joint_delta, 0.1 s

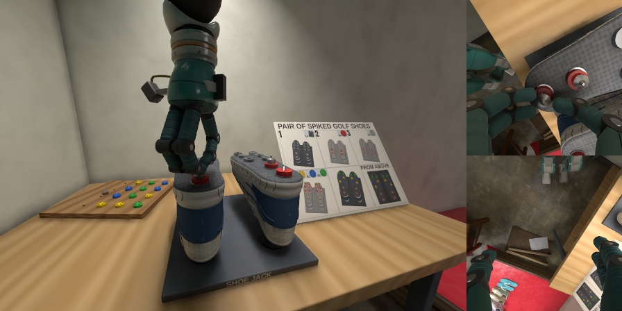R joints 106 60 -48 105 110 -114 -14, 413 -151 346, 0 0 -100, 1 100 0, 126, tips 0 -75 146, 12 74 147, -12 74 147. L joints 152 -22 134 143 77 74 -51, 295 267 187, 0 0 -100, 86 51 0, 19, tips 0 19 129, 12 -17 131, -12 -17 130. Torso joints 456. Base. Head 46 11. Camera 171 67 256, 68 70 -19, 72 -70 0

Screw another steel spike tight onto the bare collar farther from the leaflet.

R499500500500500500500500 L481487480500506520790501t500500501i500500500m500500500 B500500500
